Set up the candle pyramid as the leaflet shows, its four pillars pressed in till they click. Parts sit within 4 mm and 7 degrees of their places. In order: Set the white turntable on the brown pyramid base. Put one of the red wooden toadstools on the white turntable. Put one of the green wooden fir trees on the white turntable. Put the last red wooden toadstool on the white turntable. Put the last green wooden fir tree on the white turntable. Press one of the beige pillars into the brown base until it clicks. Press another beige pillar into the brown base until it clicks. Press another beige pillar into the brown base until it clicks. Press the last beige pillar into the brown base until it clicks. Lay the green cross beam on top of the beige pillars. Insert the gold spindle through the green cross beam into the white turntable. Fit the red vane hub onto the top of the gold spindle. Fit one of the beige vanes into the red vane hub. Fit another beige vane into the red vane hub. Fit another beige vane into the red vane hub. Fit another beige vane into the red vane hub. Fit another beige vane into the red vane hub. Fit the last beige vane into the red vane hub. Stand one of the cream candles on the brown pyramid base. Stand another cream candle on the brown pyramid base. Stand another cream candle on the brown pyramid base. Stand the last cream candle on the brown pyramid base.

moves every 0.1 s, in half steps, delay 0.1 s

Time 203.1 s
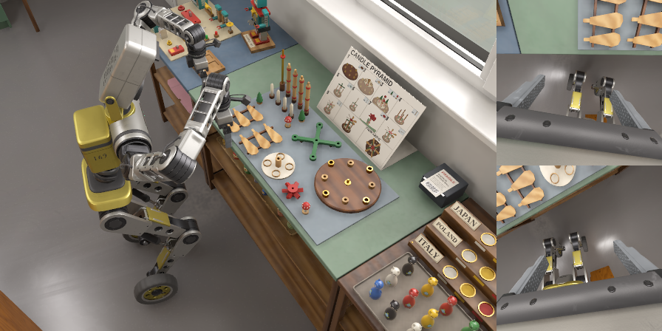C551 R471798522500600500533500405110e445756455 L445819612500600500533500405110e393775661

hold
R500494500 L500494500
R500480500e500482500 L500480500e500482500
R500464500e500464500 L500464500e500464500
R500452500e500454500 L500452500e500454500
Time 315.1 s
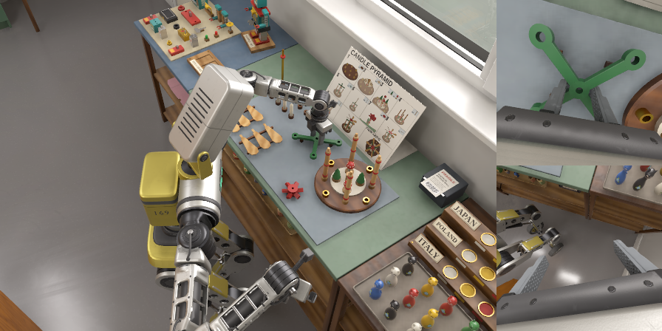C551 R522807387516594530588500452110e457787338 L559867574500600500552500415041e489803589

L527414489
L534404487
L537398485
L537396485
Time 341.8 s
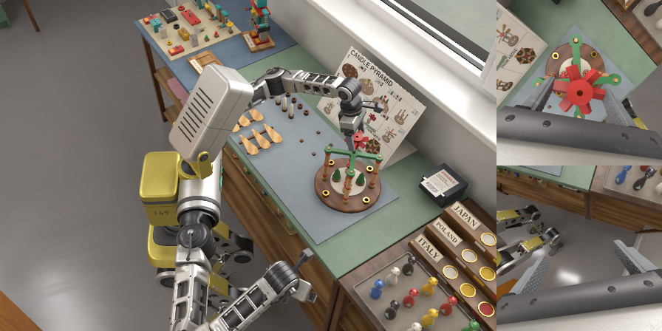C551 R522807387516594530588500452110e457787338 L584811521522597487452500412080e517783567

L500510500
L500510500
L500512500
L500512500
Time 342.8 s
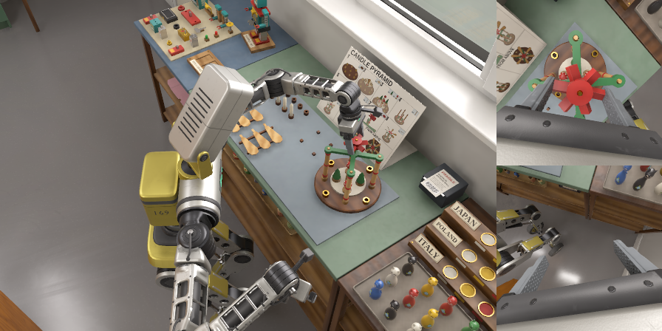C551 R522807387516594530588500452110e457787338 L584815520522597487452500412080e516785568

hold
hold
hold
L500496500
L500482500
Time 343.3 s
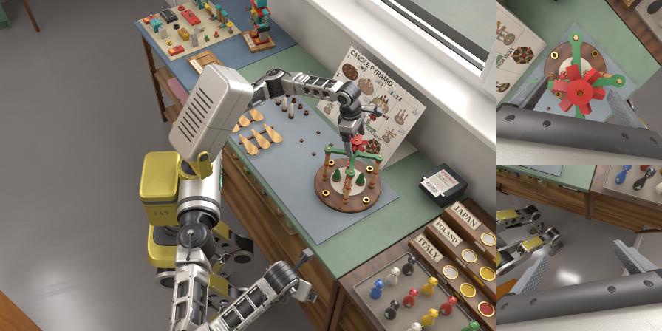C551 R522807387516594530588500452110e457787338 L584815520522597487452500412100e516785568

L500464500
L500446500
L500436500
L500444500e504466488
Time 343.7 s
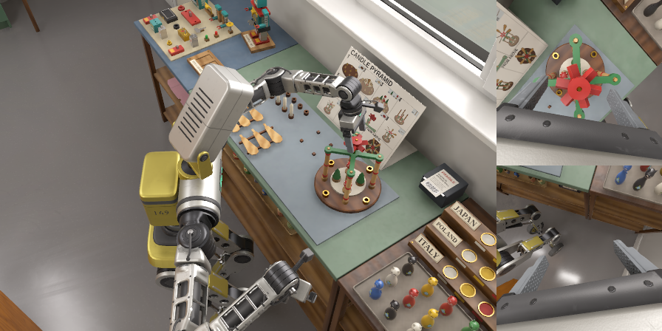C551 R522807387516594530588500452110e457787338 L584808521522597487452500412100e517782567

L500462500
L500482500
hold
hold
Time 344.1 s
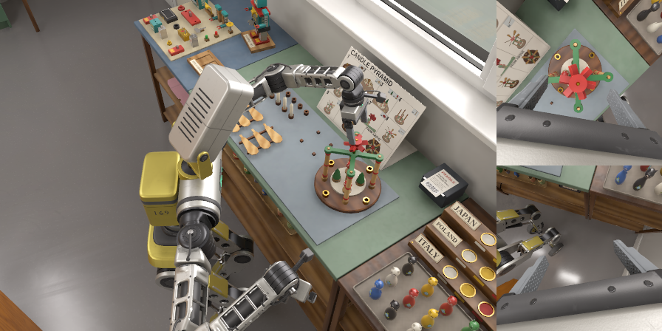C551 R522807387516594530588500452110e457787338 L584799521522597487452500412100e517777565

B500500501
B500500508
B501500519
B502500532
R502500501 B502500544
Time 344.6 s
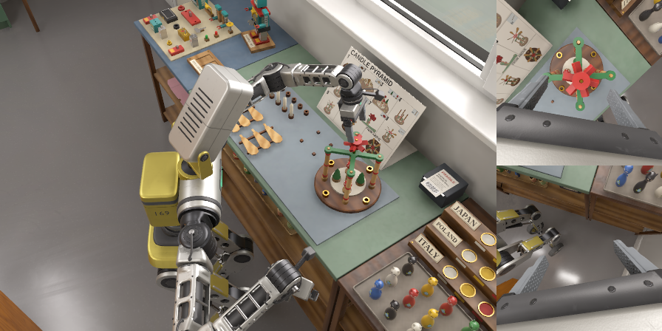C551 R525807389516594530589500454110e461787339 L582799524523597488454500411100e515777566

B502500555
R500500503 L497500503 B503500563
B503500569
R501500501 B503500574
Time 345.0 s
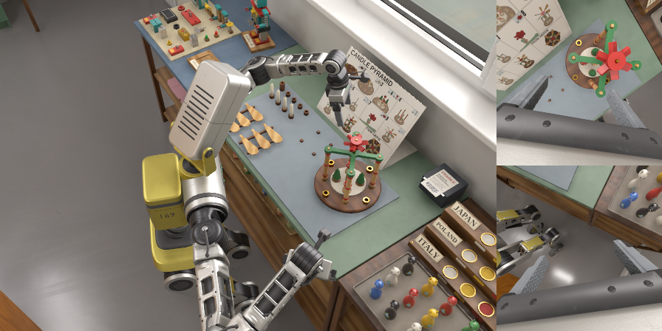C551 R537807403511594532595500468110e482787343 L573799545524597492469500405100e500777576

B503501578
B504501579
B503500577
B503500573
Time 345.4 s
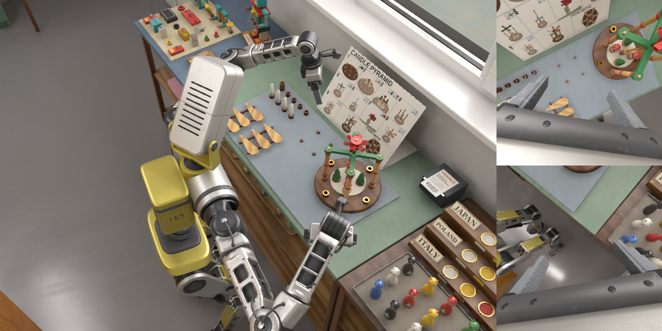C551 R551807426503594534600500491110e511787355 L553799573526597497491500400100e475777587

B503500568
B503500561
B502500552
R499500498 B502500542
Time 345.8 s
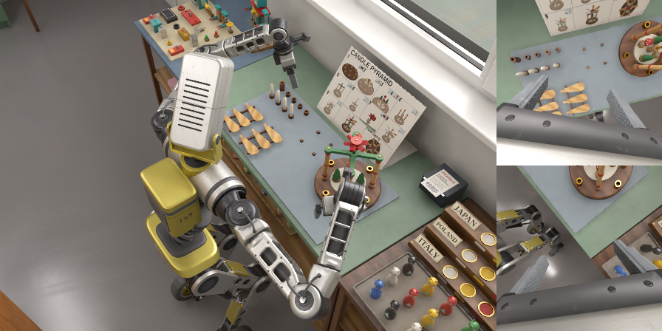C551 R559807449496594533599500511110e534787371 L531799593526597503512500401100e452777590

L502500499 B501500531
B501500518
R499500498 L501500498
R499500496 L501500498
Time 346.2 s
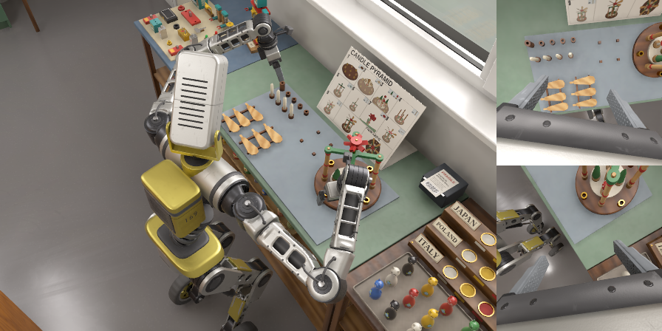C551 R561807460493594533598500521110e544787380 L519799601525597505521500402100e440777590

hold
hold
hold
E496500
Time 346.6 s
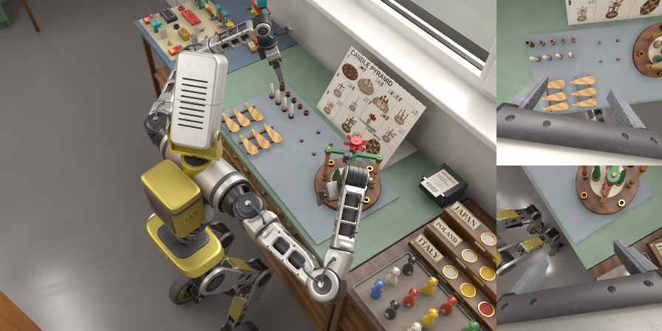C551 R561807459493594533598500521110e543787380 L520799600525597505521500402100e441777590

E476500
E445500
E413500
E396500
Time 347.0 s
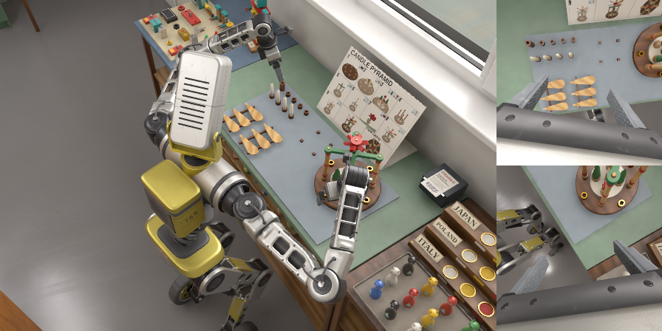C551 R561807460493594533598500521110e543787380 L520799600525597505521500402100e441777590

E400500
E425500
hold
hold
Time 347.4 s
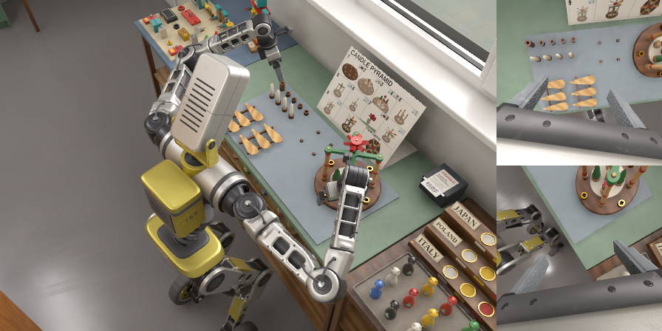C551 R561807460493594533598500521110e543787380 L520799600525597505521500402100e441777590

hold
hold
hold
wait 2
R505498513501498501460 L501506499500496500460
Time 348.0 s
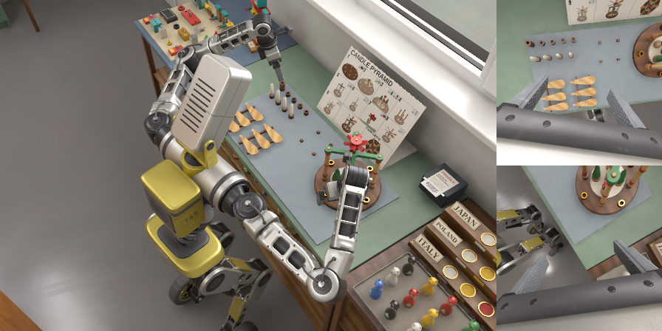C551 R561807460493594533598500521110e543787380 L520799600525597505521500402100e441777590

R509496528503494503460 L504514498501490499460
R517494549506488503460 L507526501501482499468
R524492570509484503460 L509536503503476500500
R532490588510482504460 L511544500503468500500
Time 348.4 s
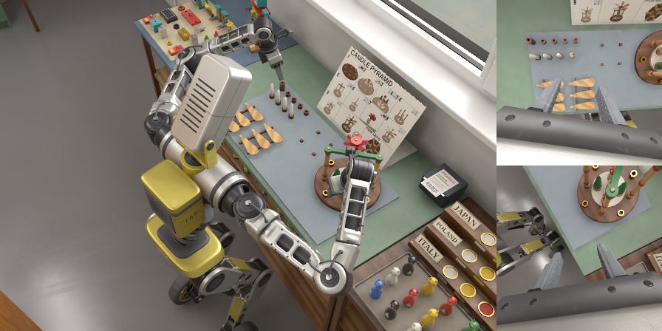C551 R563806467489593535596501527043e548786384 L521803600525596508531500405060e440778591

R537488601510478504483 L510550498504464498500
R537488607511478505500 L507550496506462497500
R535488608511478505500 L498550493504462498500
R537486607513476504500e539486595 L488546486504462498500
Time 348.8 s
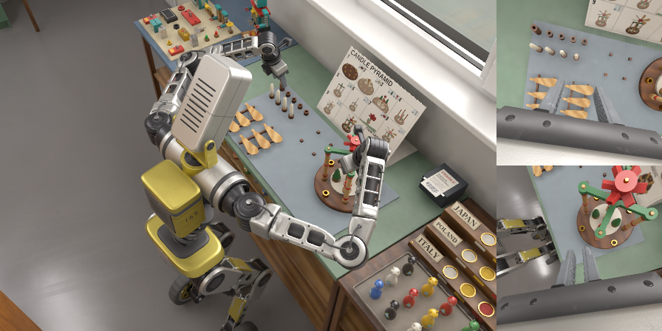C551 R571803489479589540591502542013e560784402 L522814600523596518555503416050e441782591

R538486605513476504500 L481544482504462498500
R537488601513478504500 L474542478503462497500
R534494595511480505500 L471540478503462497500
R528498579510484504500 L471540478504462498500e490512504
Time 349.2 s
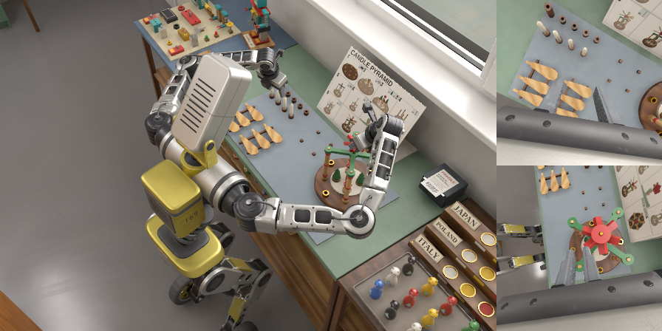C551 R579801511469585543582502557013e568782423 L518823596518595527576504435050e439787592

R520504557509488503500 L471540475504462498500e493510502
R512510534506494500500 L471540475504462498500
R506510517503498500500 L471542475503462500500
R503506506 L471540475504462498500
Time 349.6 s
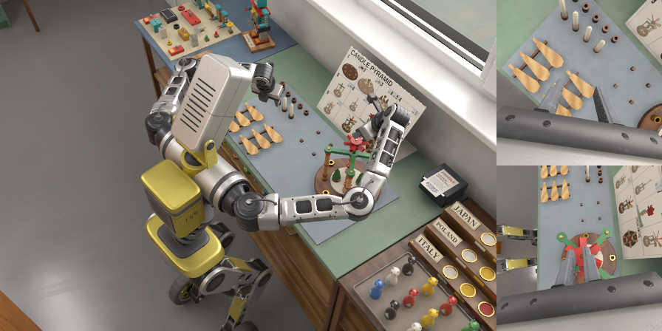C551 R582802522464582544577500564013e569782438 L511832591510594534591505459050e437790592

L470540474504462498500
R501500499 L468540475504462498500
L471540475503462497500e506518497
L471540475503462497500e508504497
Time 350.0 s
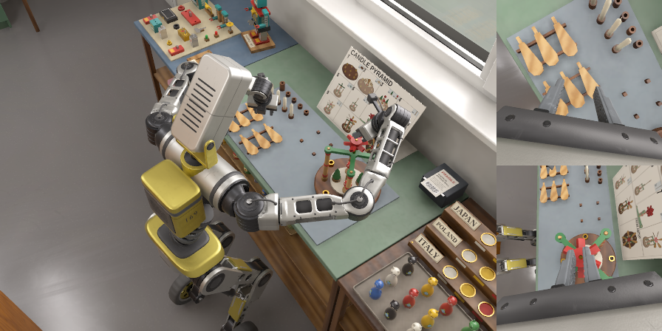C551 R583803522464582544577500563013e569782438 L505840586501592538599504486050e438795592

L470540474504462498500e507500498
L470540474504462498500e510494498
L470542474503462500500e510498498
L471540475503462497500e515494495
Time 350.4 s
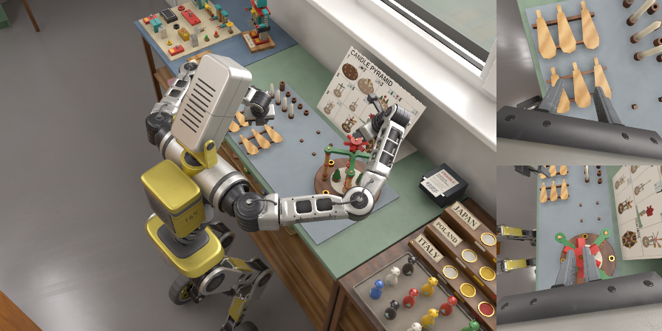C551 R583803522464582544577500563013e569782438 L498849580491591540599503514050e439795592

L470540474504462498500e511504497
L472542474504464498500e508516497
L474544475501466499500
L480542484501474499500
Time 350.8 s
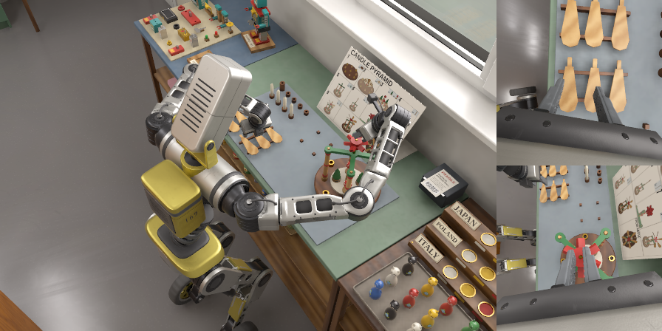C551 R583803522464582544577500563013e569782438 L492858575482590539592501540050e442796591

L485538486503482500500
L491530492501490499500
L497520497500496500500
L500510500500498500500
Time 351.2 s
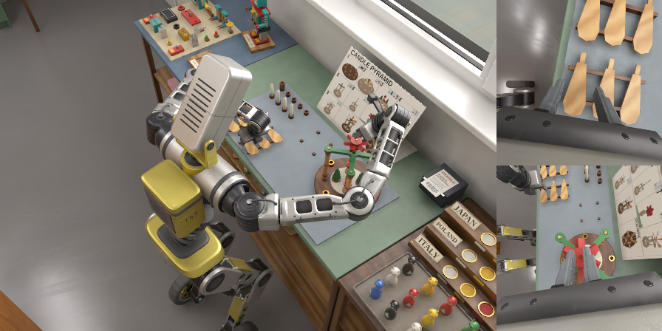C551 R583803522464582544577500563013e569782438 L489866572478590538586500551050e442802590

hold
L500500500
hold
R500502500 L500502500500500500495
R499508501500498500500 L500508500
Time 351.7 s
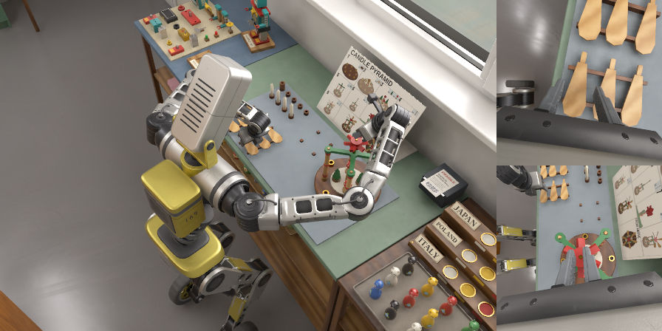C551 R583803522464582544577500563013e569782438 L489866572478590538586500552050e442802590

R497516500 L500518500
R496522502 L499524499
R497524500 L499526499
R497518500 L499520501
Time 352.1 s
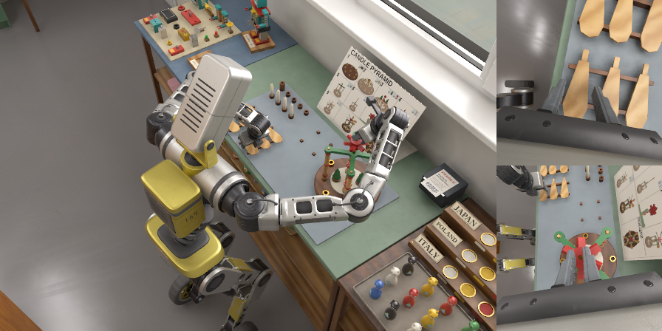C551 R582806522463582544577500564013e569784438 L489870572477590538586500552045e443804589

R497510500 L499514501
R500504500
hold
L503500500
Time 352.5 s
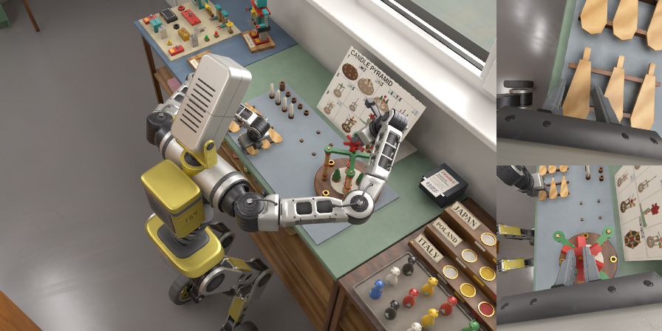C551 R582808522463582544577500564013e570785437 L489873572477590538586500552045e442806589

hold
L500500500500498500481
L500500500
L500500500500500500500
hold
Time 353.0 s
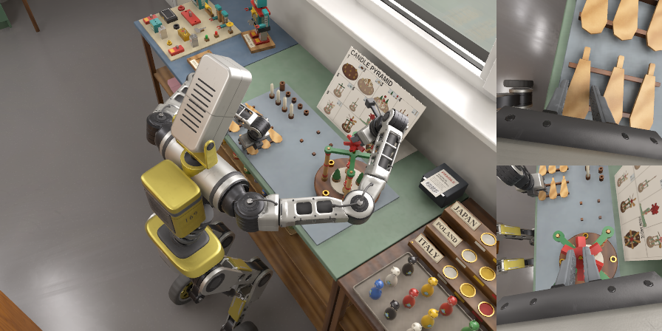C551 R582808522463582544577500564013e570785437 L489873572477590538585500552036e443806589

hold
L500494500
L500488500
L503478500500502500500
L506470497497506500500e502478504
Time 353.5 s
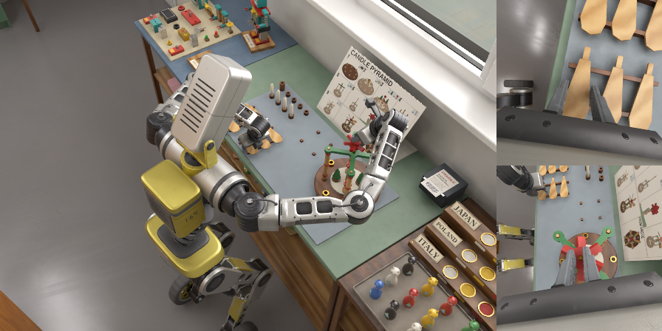C551 R582808522463582544577500564013e570785437 L489872572477590538585500552036e442805589

L514464491496512499500
L521462487493518496500
L529462481489526495500
L536464476486530495500
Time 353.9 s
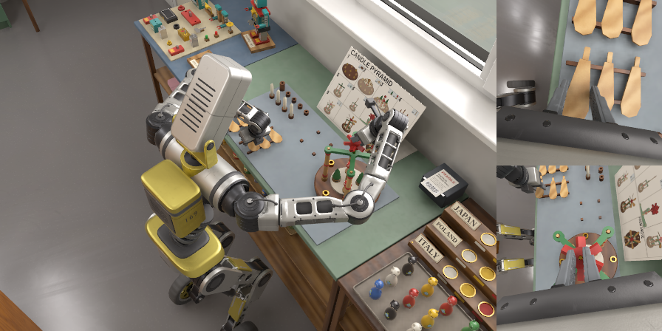C551 R582808522463582544577500564013e570785437 L492864570482591537590500544036e443801590

L539466474486534495500
L542468473486534495500
L542468473486534495500
L542466473484534493500
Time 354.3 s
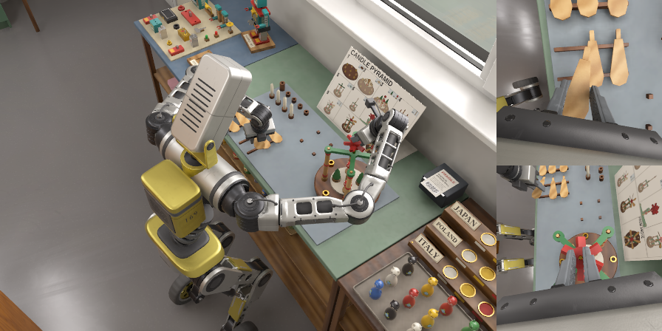C551 R582808522463582544577500564013e570785437 L500857565493595530598500522036e445797590

L539466474484534493500
L539468474486534492500
L540468472487536493500e510484498
L539466471486536495500e515482495
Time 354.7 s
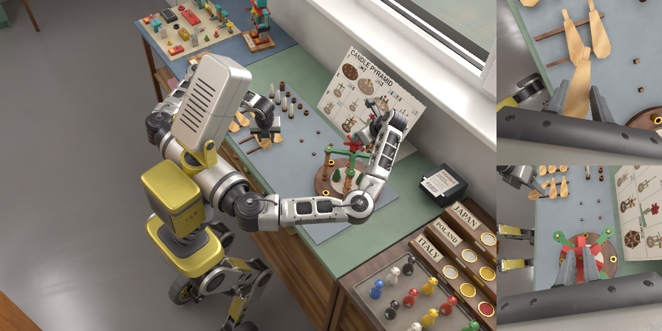C551 R582808522463582544577500564013e570785437 L508850559505598519600496497036e446795589

L539466471484534493500
L539466471484534493500
L539466474486534495500
L537466472486534495500
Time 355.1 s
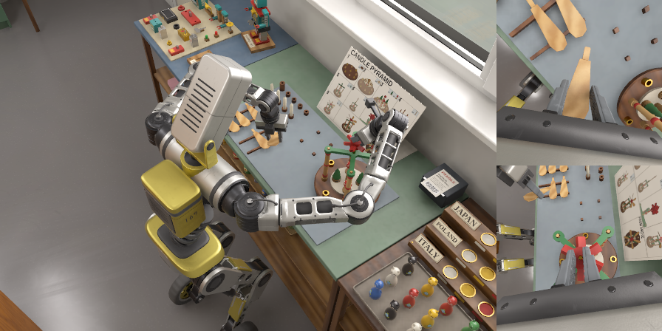C551 R582808522463582544577500564013e570785437 L517842553512599506595490472036e449792588

L536466471486534492500
L537464472486534492500
L539466471484534493500
L536466471486534495500
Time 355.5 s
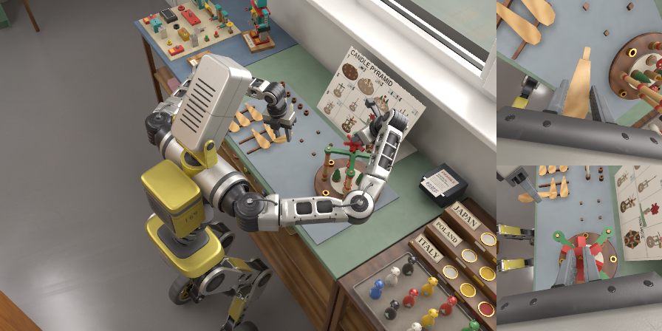C551 R582808522463582544577500564013e570785437 L525835547517598492584481450036e453791587

L536466471486534495500
L536464471486534492500
L536466471486534492500
L535466472486536495500
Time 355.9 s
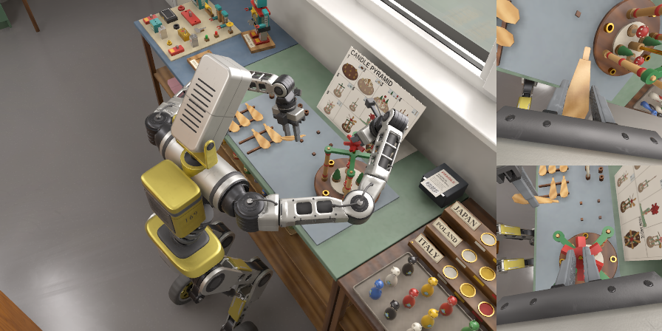C551 R582808522463582544577500564013e570785437 L532827540517596476568471433036e460791583

L535464472486536495500
L533464471484534493500
L533464471486534492500
L535464472487534493500
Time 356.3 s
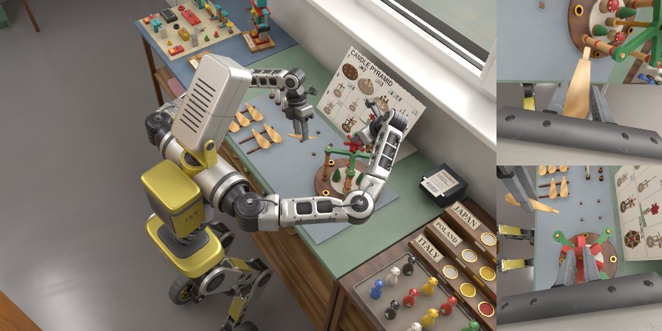C551 R582808522463582544577500564013e570785437 L540819534513591462548460421036e467790578

L535464472487534493500
L535464472486534495500
L533468474486532495500
L535472475487530493500
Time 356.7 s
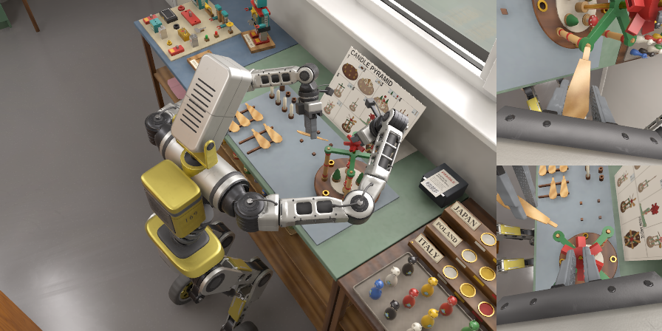C551 R582808522463582544577500564013e570785437 L547812528506586450525450417036e477787569

L533480479491524495500
L529488484494516497500
L521498490497508497500
L515504495
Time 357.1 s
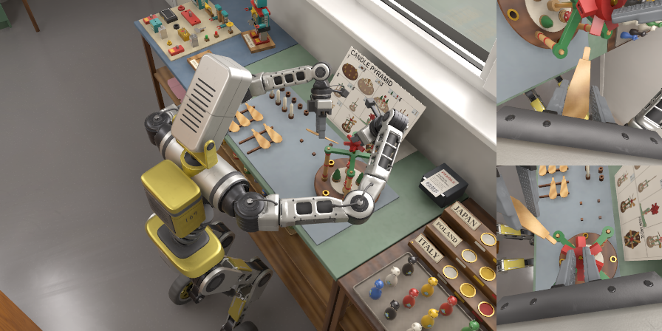C551 R582808522463582544577500564013e570785437 L554807523499582443508443418036e485782556

hold
L503500500500500500500
hold
hold
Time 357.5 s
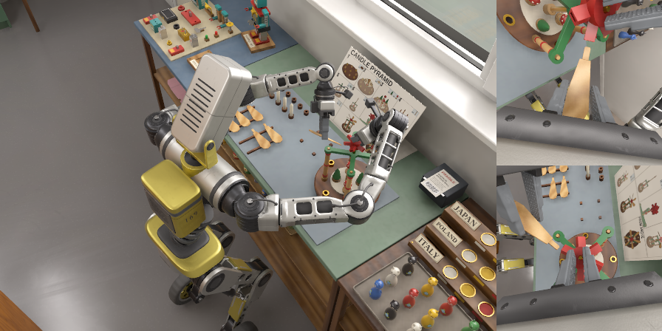C551 R582808522463582544577500564013e570785437 L556807522499582443506443418036e487782553

L507500501
L513500504
L510500504
L506498503
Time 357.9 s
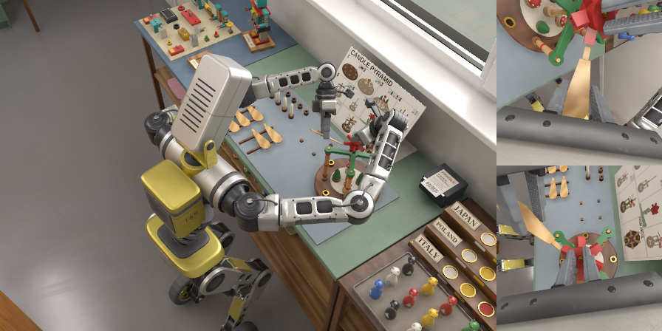C551 R582808522463582544577500564013e570785437 L557807523499582442506443418036e488780551

L506496506
L507496504
L506502500501496493500
L503508494501490487500
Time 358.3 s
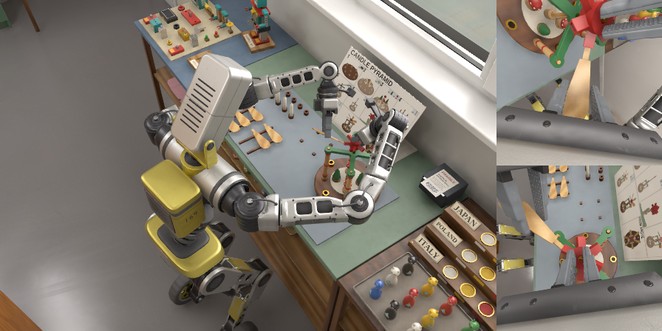C551 R582808522463582544577500564013e570785437 L558806523499582443506443418036e489778547

L498510496501488484500e466530570
L498510496500488486500
L498506496500494492500
L499502499500498497500
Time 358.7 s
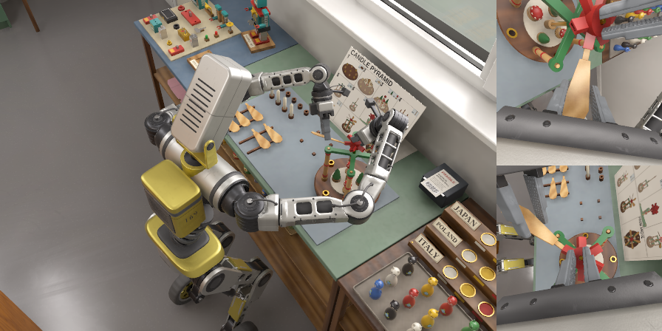C551 R582808522463582544577500564013e570785437 L558808522513582444507443418036e483784560

hold
hold
L503508497501492487500
L504516493502484474500
